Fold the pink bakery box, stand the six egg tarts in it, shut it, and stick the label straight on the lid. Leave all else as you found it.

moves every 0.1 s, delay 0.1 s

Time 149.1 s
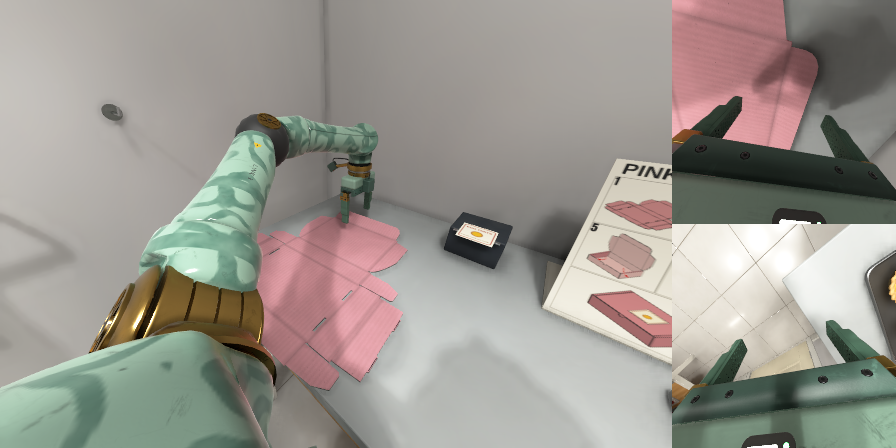C531 R634574180499600500458500591110e586534128 L517586405498600498563503578110e468521353 E565531

L491519494
L496511497
L499508499
L499507500
L499505500501500500500
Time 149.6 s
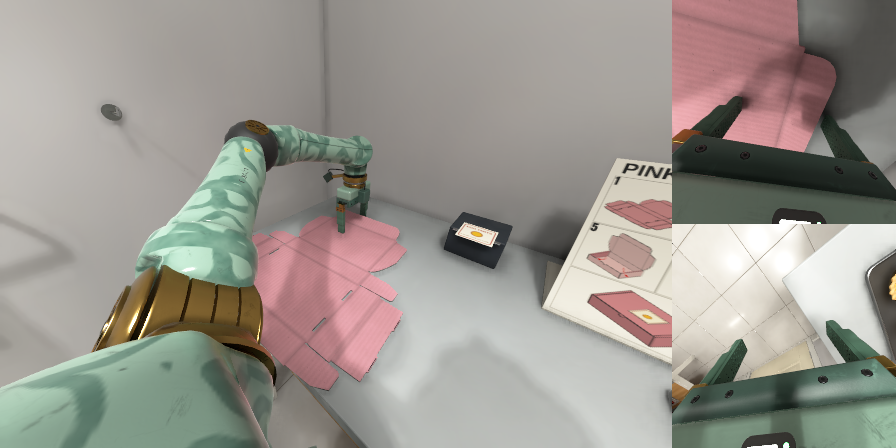C531 R634574180499600500458500591110e585534128 L514594402499600499562502578110e463524354 E565531

L499506500501500499500
hold
hold
L497508498500500500495
L496508496
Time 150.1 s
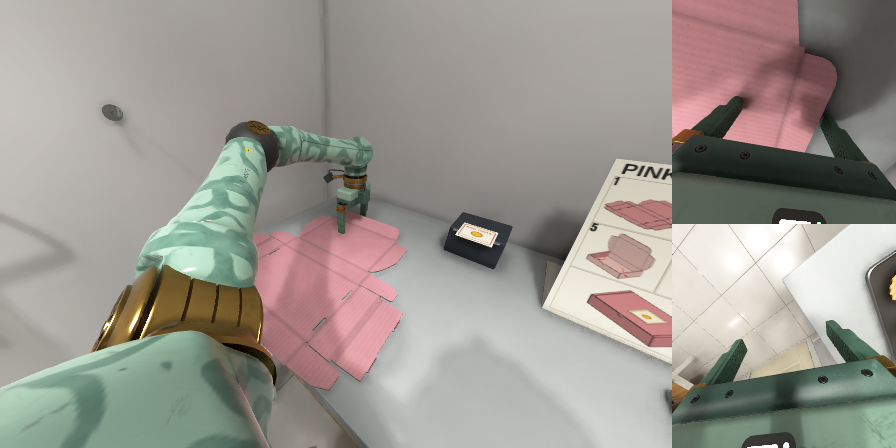C531 R634574180499600500458500591110e586534129 L514594403499600499562502578109e463524354 E565531

L496507498502499498495
L497506499504499496500
L498504500507499494495
L497503500509500493500
L496503499510500493500
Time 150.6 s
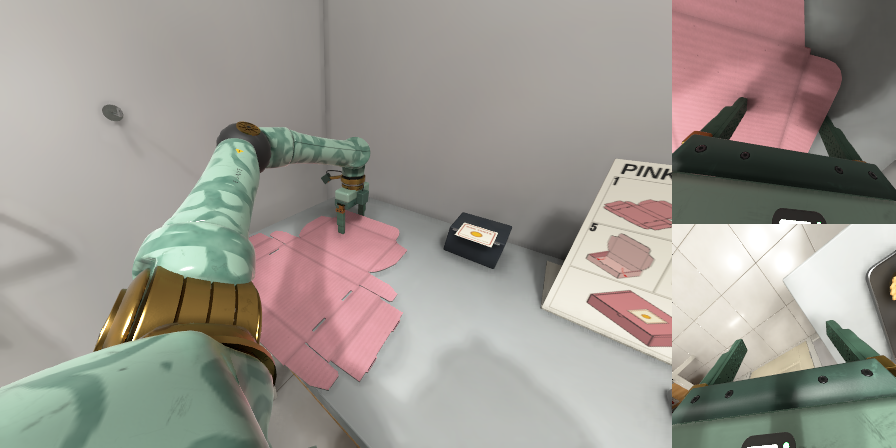C531 R634574180499600500458500591110e586534129 L513593401502600502562497578096e458525354 E565531

L495503499509499493495
L496504498509500492500
L499505496508501492495e473573499
L499505499507500494500e485571498
L499507502504499497495e496544498
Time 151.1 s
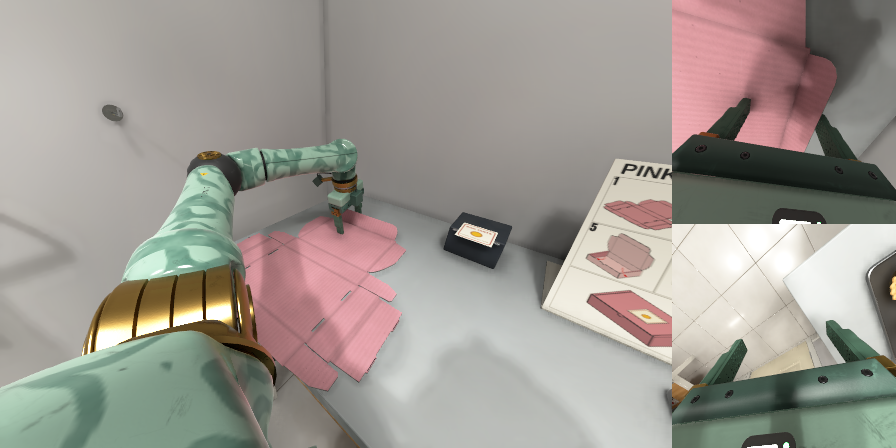C531 R634574180499600500458500591110e586535129 L512591400514598517561479576087e443541353 E565531

Le498522498
L500508503502500499495
hold
L501509503501500499495
hold
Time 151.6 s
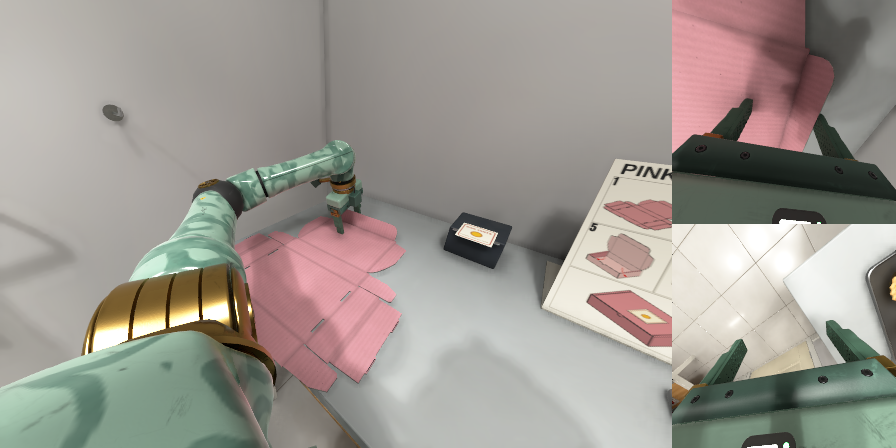C531 R634574180499600500458500591110e586534129 L512590400515597520560475576083e442550353 E565531

L500508502501500499496
hold
hold
L499508498505500496495
L497507495509500493500
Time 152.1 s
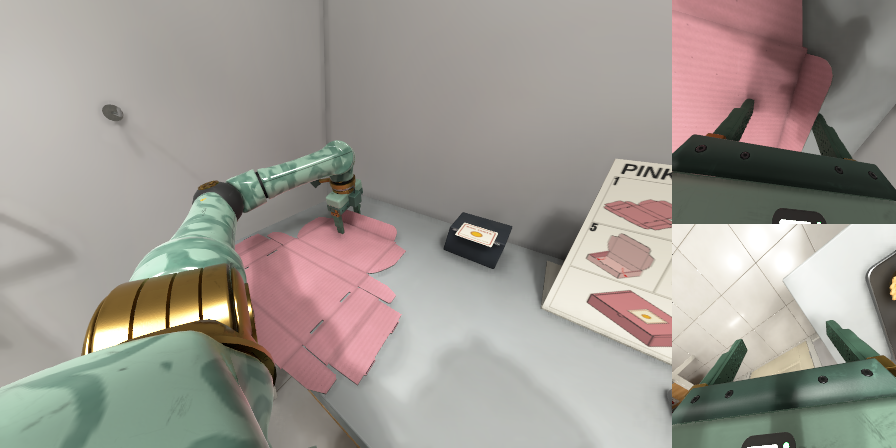C531 R634574180499600500458500591110e586534129 L512590400516597520560475576079e442551353 E565531

L495506494510500491495
L495506495508500493500
L495508496506500494495
L496508496506500495500
L496509496507500494495
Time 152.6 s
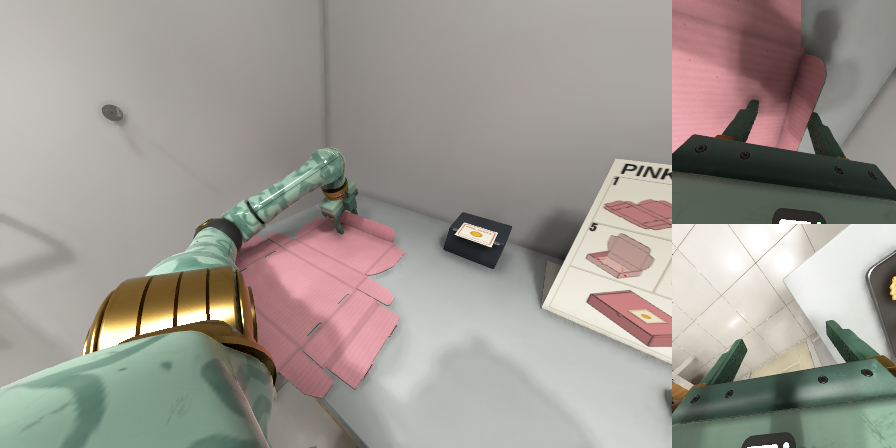C531 R634574180499600500458500591110e586534129 L510589398526590534557457571066e439570347 E565531

L495508495508500493500
L495509495507499494495
L499501501500500500500
L500501502500500500495
hold
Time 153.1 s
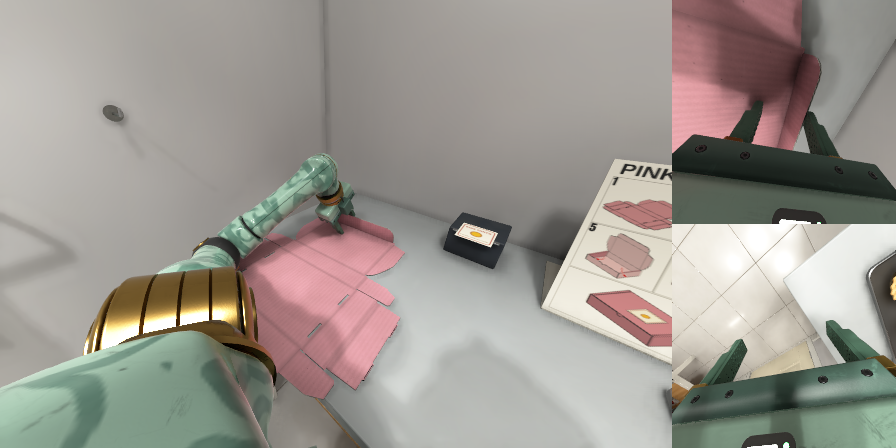C531 R634574180499600500458500591110e585535129 L509589396532586541554449567056e437578344 E565531

L499502501500500500495
hold
L498502500499500500495
hold
L499503501499500500495
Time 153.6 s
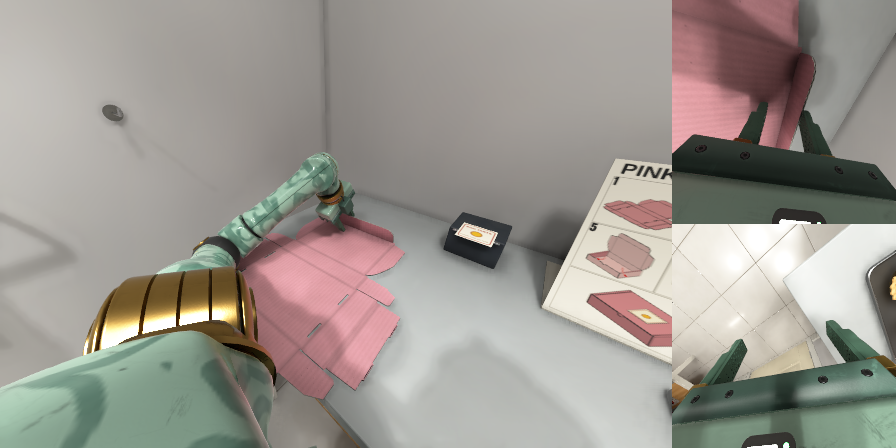C531 R634574180499600500458500591110e586534129 L509588397532585541554448566044e437577344 E565531

L499503501
L499504500499500500495
hold
L498504500
Le493491501
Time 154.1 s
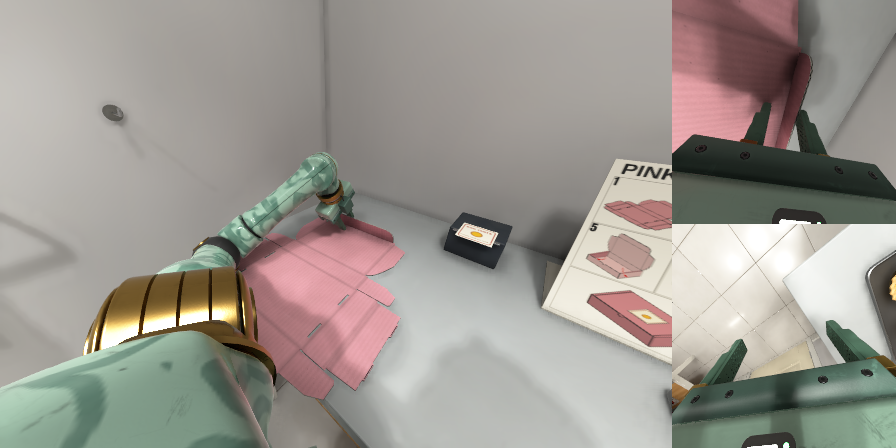C531 R634574180499600500458500591110e586534129 L510588397532585541554448566036e437578344 E565531

Le486480502
L499502500500500501500e483474502
Le486474502
Le489475502
Le491476502
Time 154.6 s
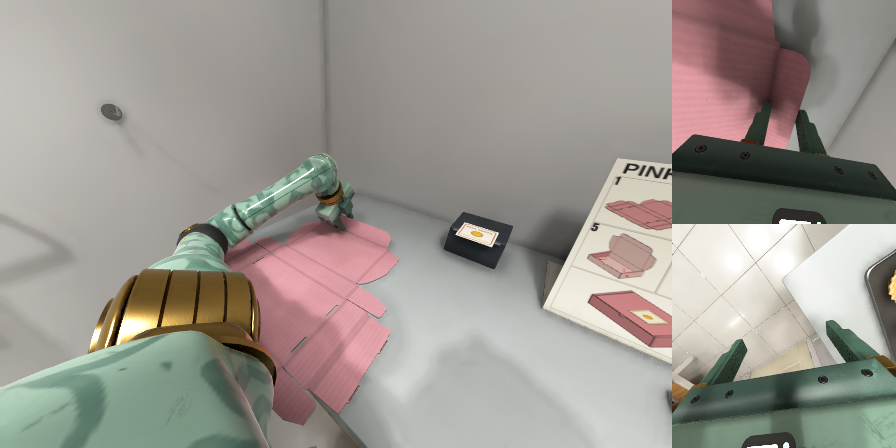C531 R634573180499600500458500591110e586534128 L509589396532586541554448566035e432569344 E565531

L500500500e492479501
Le495483501
Le494483500
Le496482501
Le495483500
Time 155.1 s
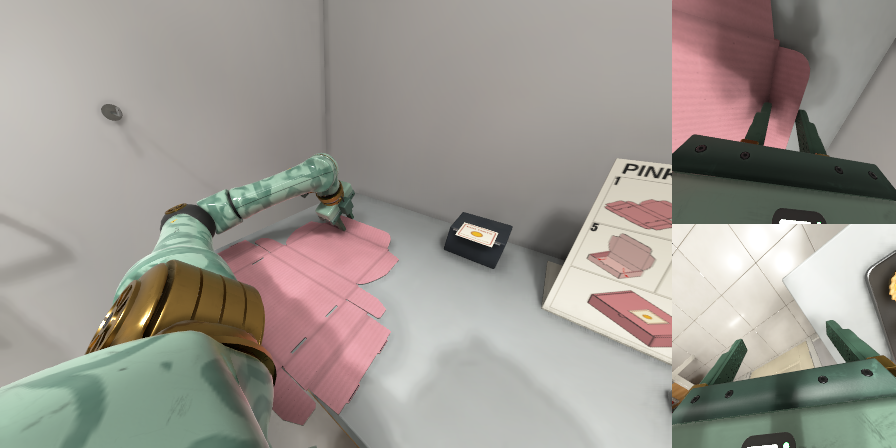C531 R634574180499600500458500591110e586534128 L509589396532586541554448567035e428558345 E565531

Le496486500
L500500499e497486501
Le498487501
Re500498500 Le499489500
L500499500
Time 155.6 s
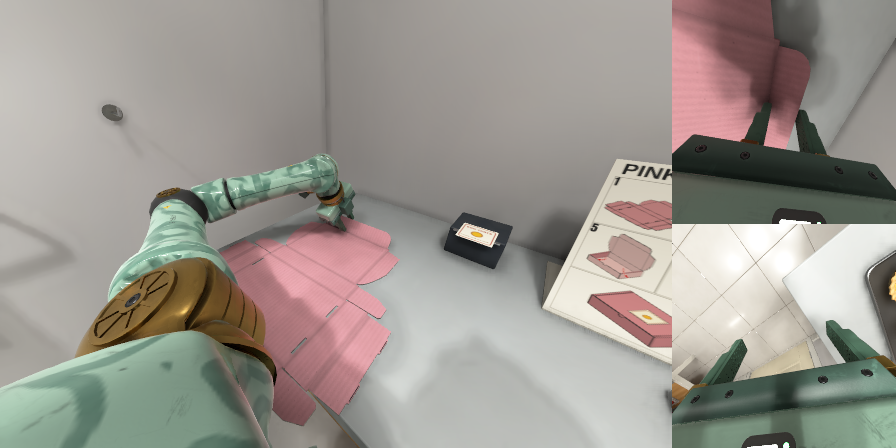C531 R634574180499600500458500591110e586535128 L509589396532586541554448567035e426551345 E565531

L500500500
hold
hold
hold
L495500495492500505534
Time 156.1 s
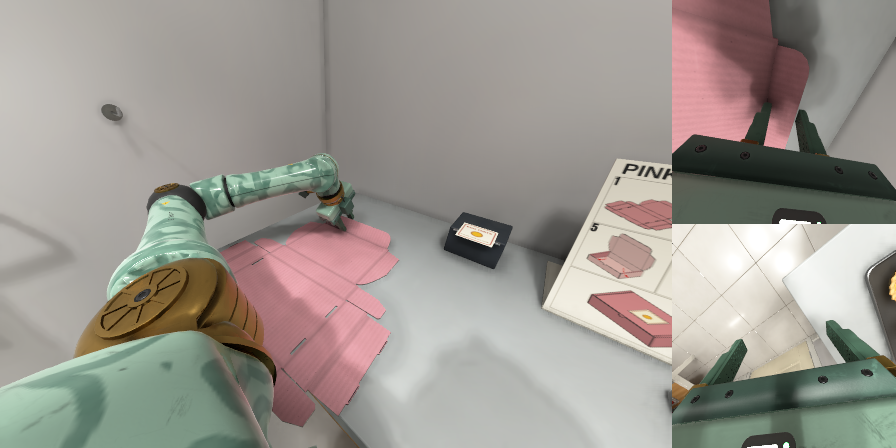C531 R634574180499600500458500591110e586534128 L509589396532586541554448567035e426549345 E565531

L490499489485500511540e513498509
L488498486482500514540e519498511
L489498487483500513540e520498510
L493502492487500510500e516497507
L496507497492500506500e510497504
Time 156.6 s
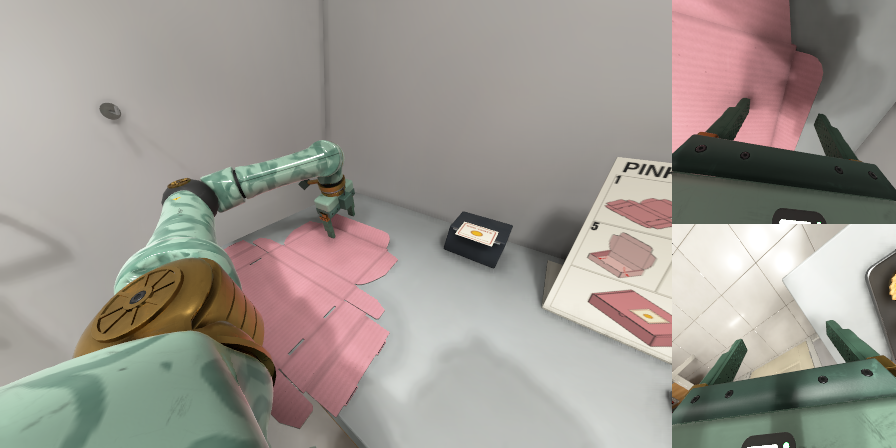C531 R634573179499600500458500591110e585534128 L505588391516597520560474575104e432547348 E565531

L499509499e505499501
L499508499499500501497e501500500
L499507499499500501500e501500499
L499508499499500501495e500501499
L499508499501500499495e497503498
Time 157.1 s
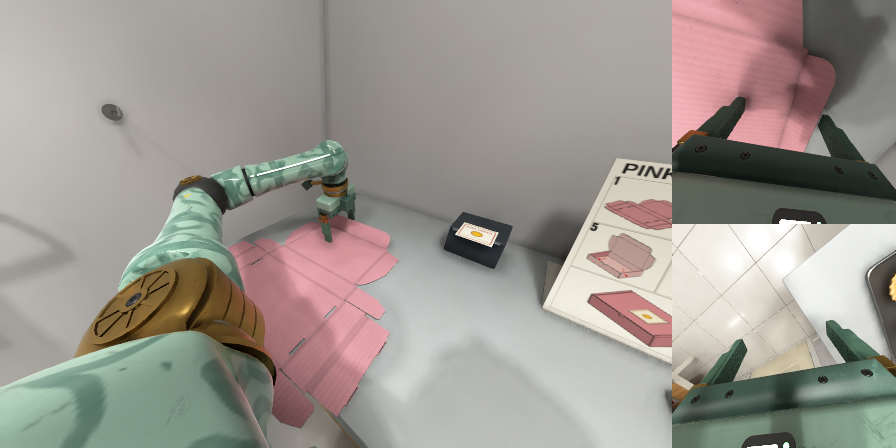C531 R634574180499600500458500591110e585534129 L504591391510599513562484577102e436547350 E565531

L499506499503500497495e491506495
R500499501 L498505498506500495495
L497504497508499493495
L496504497508499493495
L496504497507499493495
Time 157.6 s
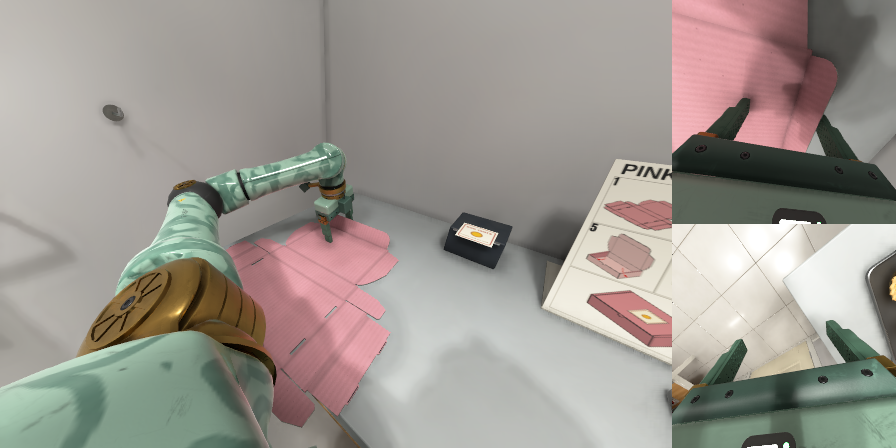C531 R634574180499600500458500591110e586534129 L503591390514597518561477576088e432549348 E565531

L496505496507500494495
L496506496506500495495
L497506497504500497495
L498507498502500498496
hold
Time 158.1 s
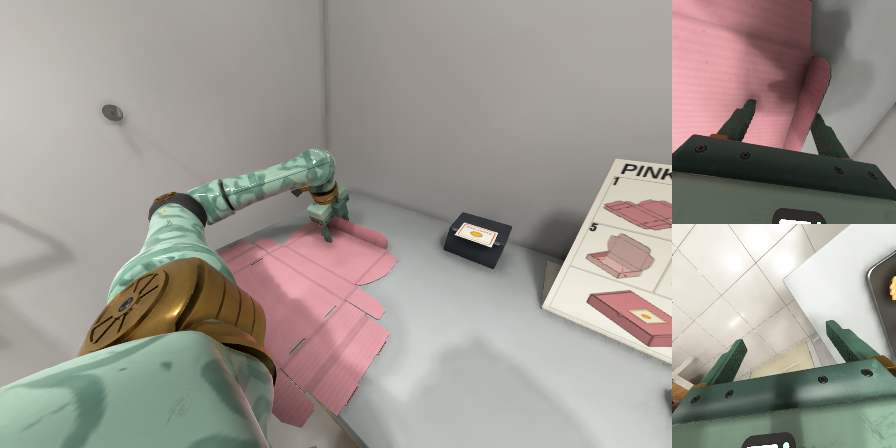C531 R634574180499600500458500591110e586534129 L502590388522594527559465573074e426553344 E565531

hold
L499507498502500498495
L499507496504500496500
L499506496506500495495
L498506495506500494500
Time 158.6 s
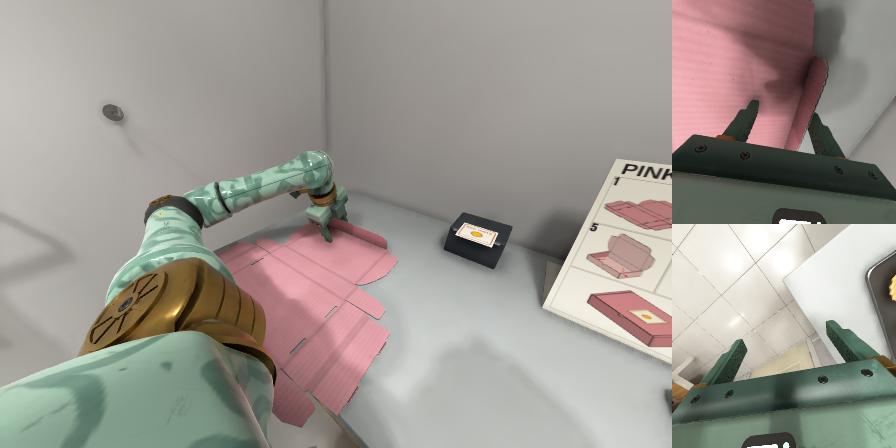C531 R634574180499600500458500591110e586534129 L502590387524592530558462572067e424554343 E565531

L497507495505500495495
L497508494
L497509495499500499495
L497510495496500502500
L497512496492500506495
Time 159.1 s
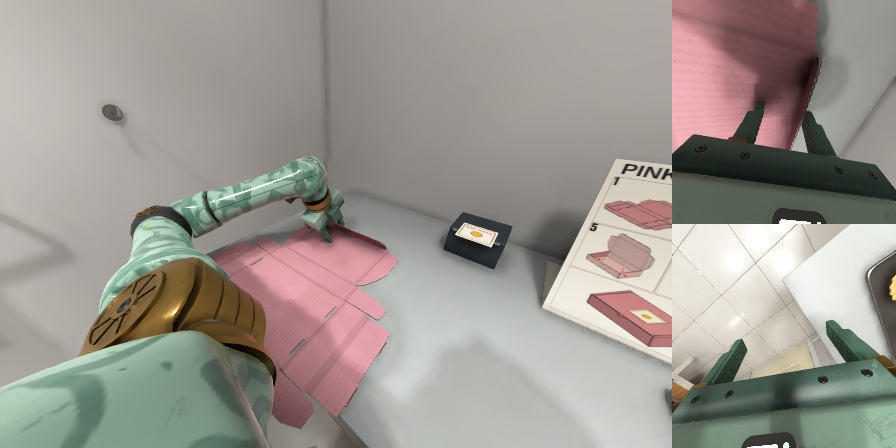C531 R634574180499600500458500591110e586534129 L500590385528589535556455569051e420558339 E565531

L497514496487500510500
L498514497483500513495
L498514497481500514500
L500512499487500510495
hold
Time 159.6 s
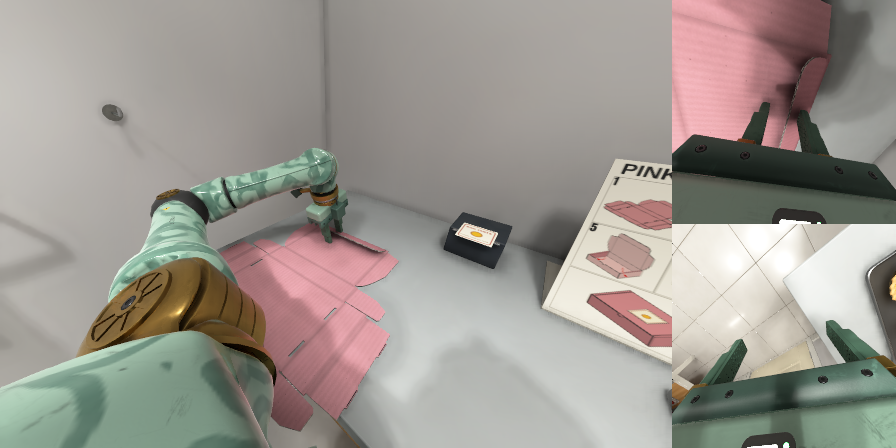C531 R634574180499600500458500591110e586534129 L499592384512598515562481576039e428551346 E565531

L500507500499500501496
hold
hold
L501504499512500490507
L502500498523500481523
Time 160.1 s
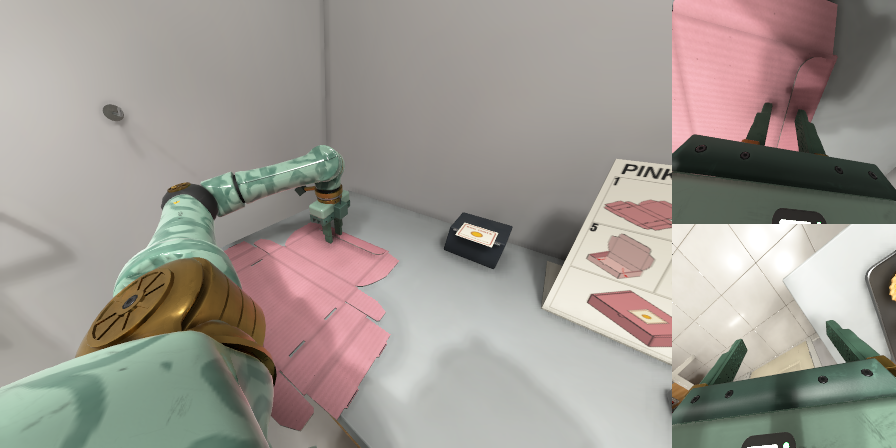C531 R634574180499600500458500591110e586534129 L499593383508599510563488577033e431550348 E565531

L502498497522500481500
L503500500515500487517
L505502505506500494500
L505505506499500500515
L507506508494500503500
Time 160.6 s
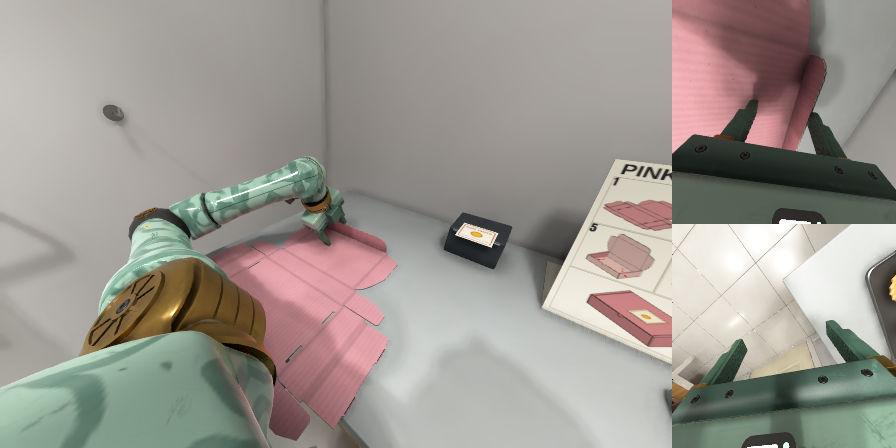C531 R634574180499600500458500591110e586534129 L501589384529588537556453568070e419558339 E565531

L507508508491500506497
L509507511487500510500
L510506513483500513500
L510503512481500515496
L508498509482500515500
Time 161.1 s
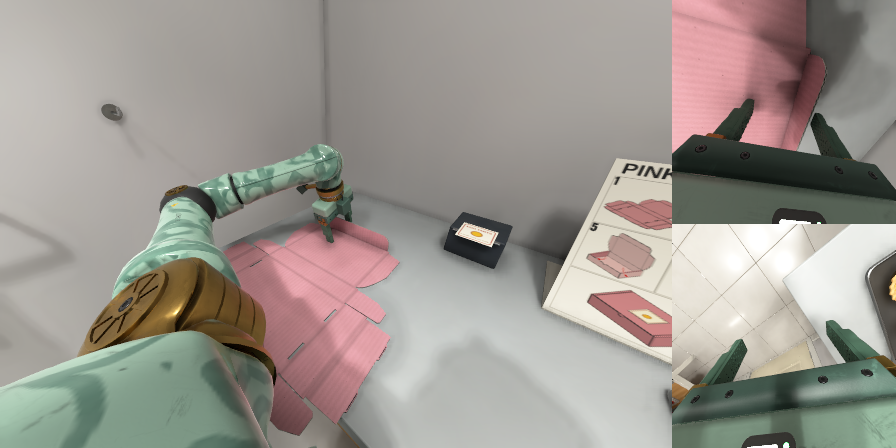C531 R634573180499600500458500591110e585534128 L504590388514598517562478575079e432549348 E565531

L506497505489500509496
L503499502496500503500
L499500500500500500496
L499500500
L500500500500500500496
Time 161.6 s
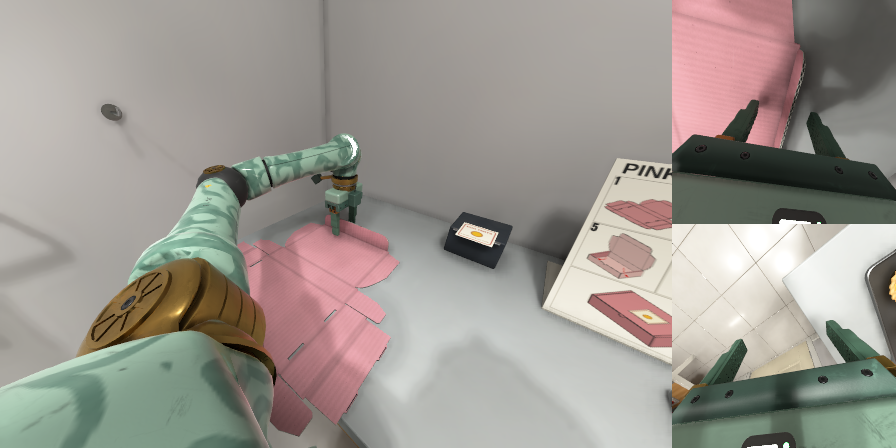C531 R634573180499600500458500591110e585534128 L507590391500600499563500577067e445543354 E565531

hold
L499500500500500500496
hold
L500500500500500500496
hold
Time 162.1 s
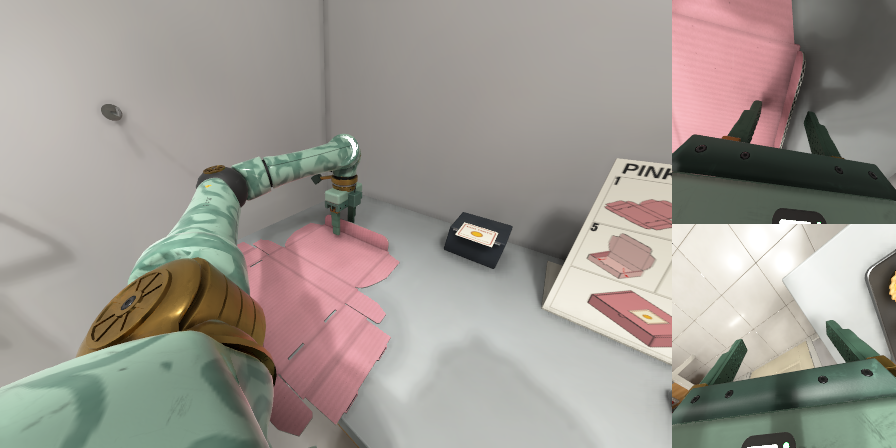C531 R634574180499600500458500591110e585534128 L506590391500600499563500577059e445543354 E565531

L500500499500500500496
hold
hold
L499499500500500500496
hold
